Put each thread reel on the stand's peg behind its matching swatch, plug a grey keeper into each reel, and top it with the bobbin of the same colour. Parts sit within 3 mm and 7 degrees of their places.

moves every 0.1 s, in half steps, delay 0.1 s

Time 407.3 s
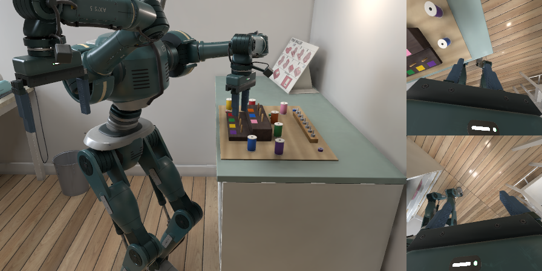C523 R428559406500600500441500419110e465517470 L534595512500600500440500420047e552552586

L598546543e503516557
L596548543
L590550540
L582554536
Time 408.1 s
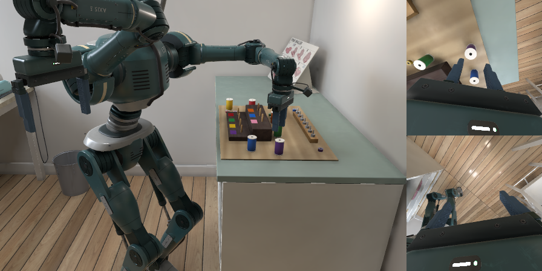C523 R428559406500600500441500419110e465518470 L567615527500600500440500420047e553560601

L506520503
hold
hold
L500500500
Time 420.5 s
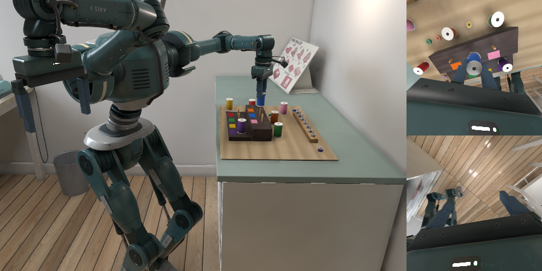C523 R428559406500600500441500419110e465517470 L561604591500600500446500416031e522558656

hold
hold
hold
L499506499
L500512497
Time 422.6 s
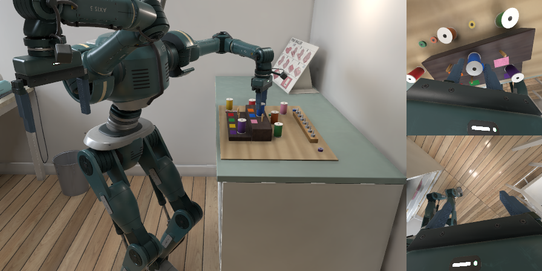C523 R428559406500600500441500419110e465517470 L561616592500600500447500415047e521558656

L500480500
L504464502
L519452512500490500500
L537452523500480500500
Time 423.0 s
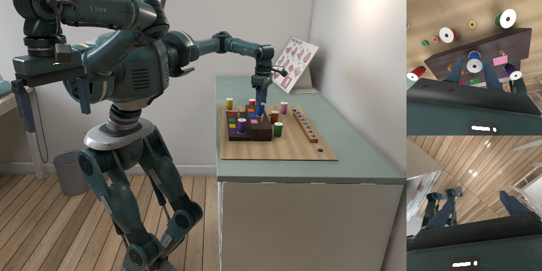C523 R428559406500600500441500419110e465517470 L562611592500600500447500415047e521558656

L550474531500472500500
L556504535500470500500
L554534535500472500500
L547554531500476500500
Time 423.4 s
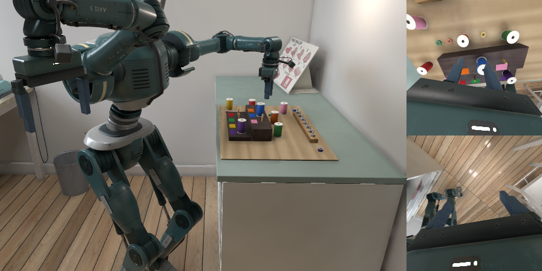C523 R428559406500600500441500419110e465517470 L573608599500600500465500406047e523558655

L533558521501482499500
L523554514501486499500
L515542508500492500500
L510532505500496500500
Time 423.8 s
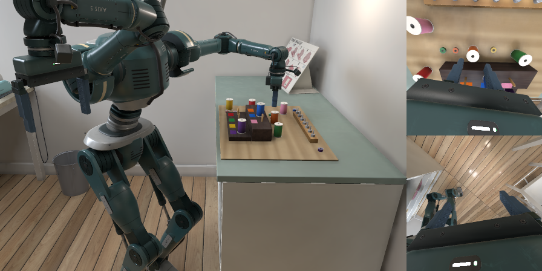C523 R428559406500600500441500419110e465517470 L579619603500600500477500403047e524559654

L503518503
L501506501
hold
hold
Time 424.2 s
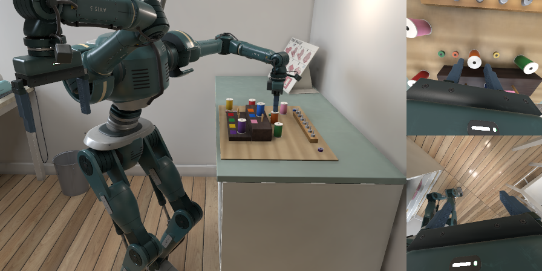C523 R428559406500600500441500419110e465517470 L580622603500600500478500402047e524559653

L499512499
L499524499
L497530500500498500500
L500528500
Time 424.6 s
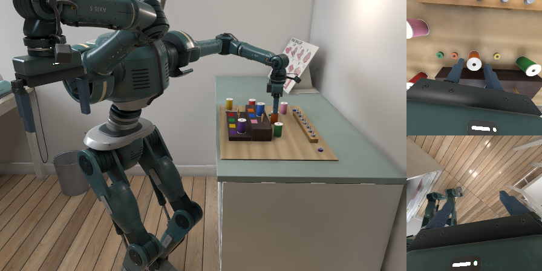C523 R428559406500600500441500419110e465517470 L580627603500600500478500402047e525559653

L500520500
L500512500500500500480
L500506500
L500504500
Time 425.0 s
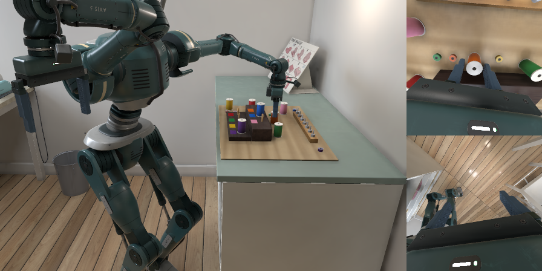C523 R428559406500600500441500419110e465517470 L580630603500600500479500402034e525559653

hold
hold
L500480500500500500493
L497456500
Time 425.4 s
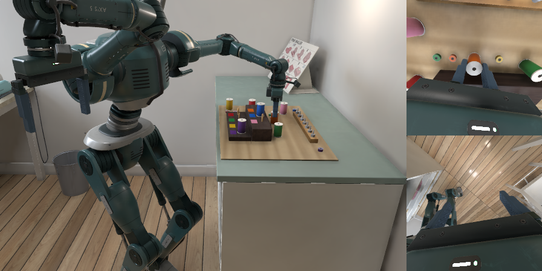C523 R428559406500600500441500419110e465517470 L580629603500600500479500402033e525559653

L487428504500500500504
L476412509
L461412514
L448422517
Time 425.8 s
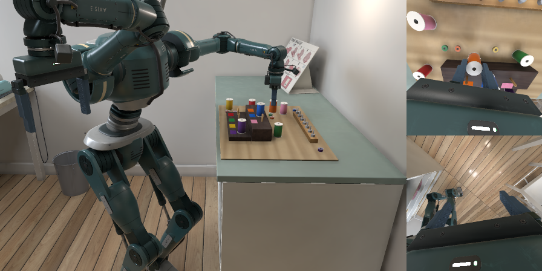C523 R428559406500600500441500419110e465517470 L575612605500600500479500402033e520557657

L444444519
L447466516
L455488513
L467504511
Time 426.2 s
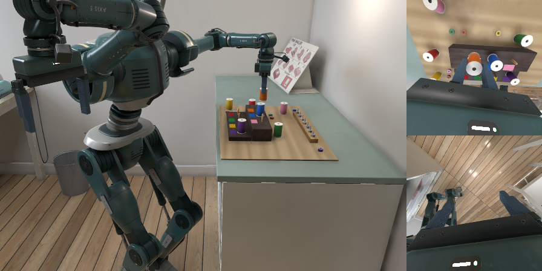C523 R428559406500600500441500419110e465517470 L564603608500600500479500402033e511555662

L481508506
hold
hold
hold
L503508500e501510501
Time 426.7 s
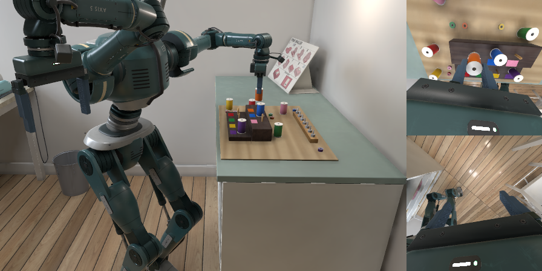C523 R428559406500600500441500419110e465517470 L562604609500600500479500402033e509554663

L503514500e499506501
L503518500e499500501
L500522503e497500503
L500526500
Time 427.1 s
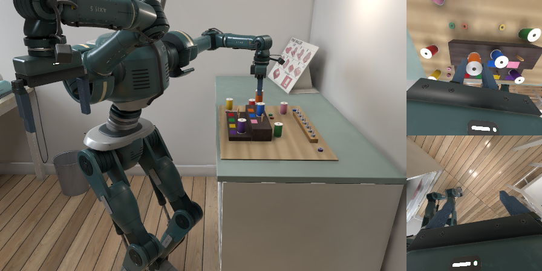C523 R428559406500600500441500419110e465517470 L562607609500600500479500402033e509555663

L500532500
L500534500
L500530500
L500520500
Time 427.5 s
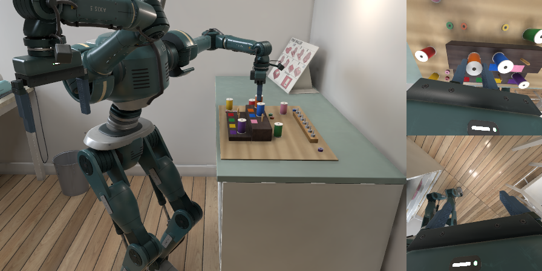C523 R428559406500600500441500419110e465517470 L562613609500600500479500402033e509555663

L500510500
L500504500
hold
hold
L500502500500500500514
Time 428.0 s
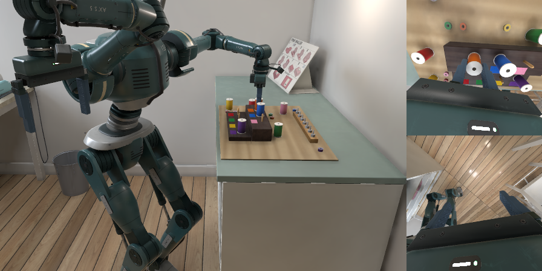C523 R428559406500600500441500419110e465517470 L562616609500600500479500402033e510555663

hold
hold
hold
L500490500
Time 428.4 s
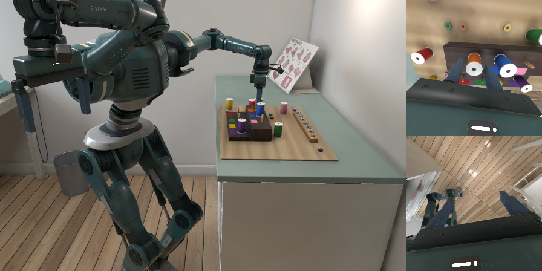C523 R428559406500600500441500419110e465517470 L562616609500600500479500402047e510555663

L500470500
L514458509500498500500
L536458524500490500500
L556476541500484500500
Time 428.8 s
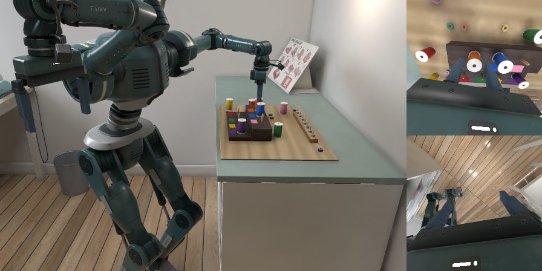C523 R428559406500600500441500419110e465517470 L564610611500600500480500402047e510555663

L567502550500480500500
L573524553500480500500
L574534552500480500500
L571538552499480499500
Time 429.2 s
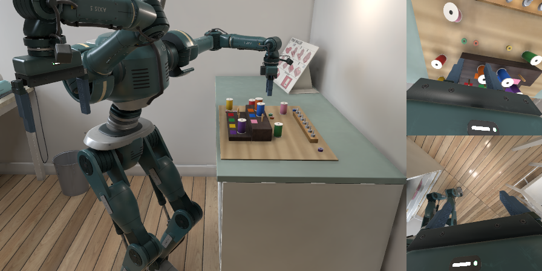C523 R428559406500600500441500419110e465517470 L578611621499600500494500400047e515556660

L568540551500480497500
L560538545501482499500
L552532536501486499500
L541526527501490499500
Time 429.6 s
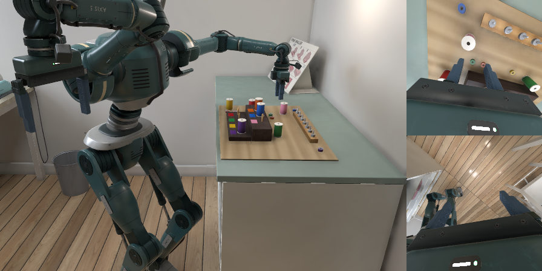C523 R428559406500600500441500419110e465517470 L590618630500600500507500400047e520557657

L530520521501492499500
L518514514500494500500
L508506506
hold
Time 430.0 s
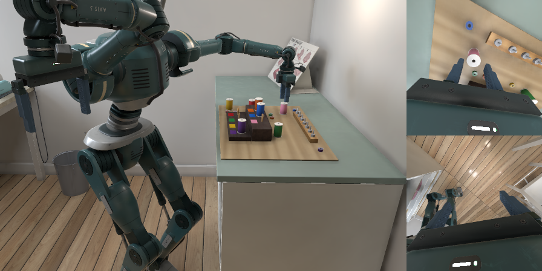C523 R428559406500600500441500419110e465517470 L597622635499600500513500401047e525559653

hold
L500512500
L500524500
L500532500
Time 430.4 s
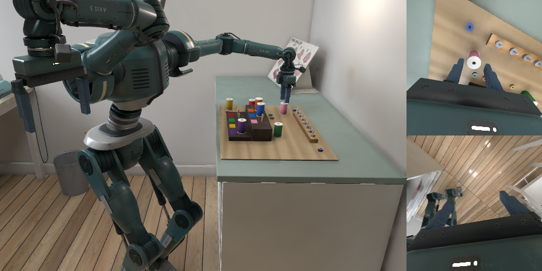C523 R428559406500600500441500419110e465517470 L597625635500600500513500401047e525559653

L500530500
L500522500
L500510500500500500480
L500506500
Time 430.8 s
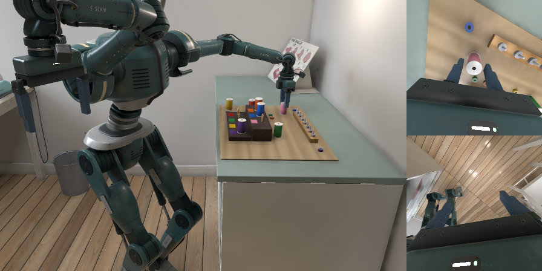C523 R428559406500600500441500419110e465517470 L597629635500600500513500401043e526560652

hold
hold
hold
hold
L496480496500500500493
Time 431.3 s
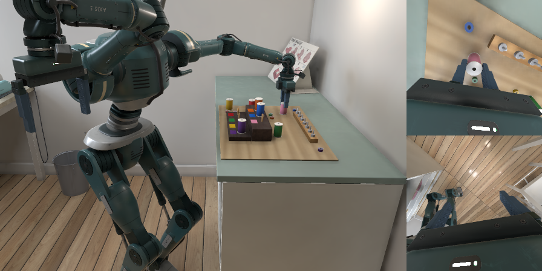C523 R428559406500600500441500419110e465517470 L597630635500600500513500401033e526560652

L492456488
L482434468
L469426448
L458426433
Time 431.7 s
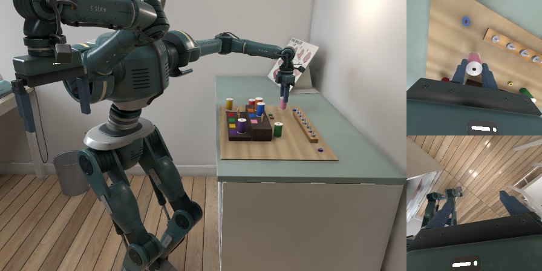C523 R428559406500600500441500419110e465517470 L594618628500600500513500401033e523558655

L454432426
L453440421
L452448417
L449456414
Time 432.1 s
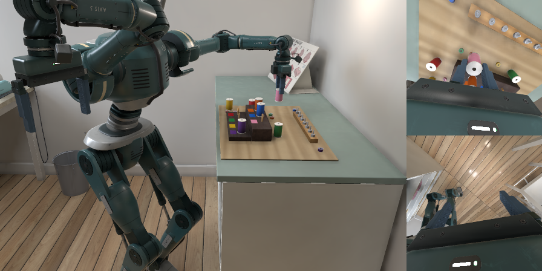C523 R428559406500600500441500419110e465517470 L584605612500600500513500401033e522557655

L446462411
L445472410
L445482410
L446494411
